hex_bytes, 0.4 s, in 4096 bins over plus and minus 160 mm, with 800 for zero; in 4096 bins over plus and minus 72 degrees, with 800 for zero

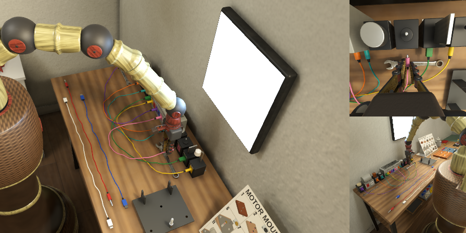R 121 1237 929, 0 100 0, 43 0 -90, 10. Base. Camera 1290, 9 73 67, 99 -12 0

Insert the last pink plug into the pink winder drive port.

85880E7FD8027FF7F0FF8800800800
